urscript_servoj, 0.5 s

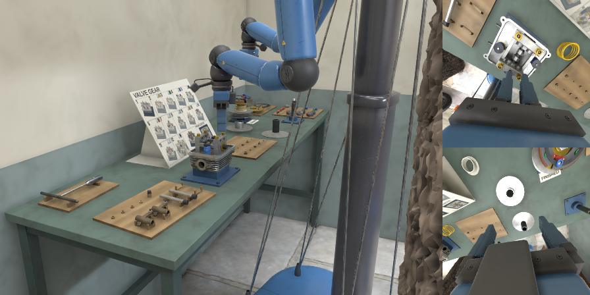R joints 20 28 81 0 -108 -20, 562 -394 264, 0 0 -100, 0 -100 0, 94. L joints -15 -19 119 0 -100 -130, 309 153 170, 0 0 -100, 57 -82 0, 19. Torso joints 845. Base. Camera -435 1143 484, 58 -76 -30, -80 -60 0
servoj([0.3534, 0.4811, 1.4052, -0.0001, -1.8867, -0.3535]) # right
rq_move(0) # right
servoj([-0.2652, -0.3272, 2.0769, 0.0031, -1.7510, -2.2700]) # left
rq_move(203) # left
set_torso([0.845])
set_base([0.000, 0.000, 0.0000])

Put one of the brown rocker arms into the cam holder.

servoj([0.3529, 0.4833, 1.4005, -0.0004, -1.8848, -0.3530]) # right
servoj([0.1875, -0.3388, 2.0863, -0.0026, -1.7520, -2.3820]) # left
set_base([0.000, 0.000, -0.0002])
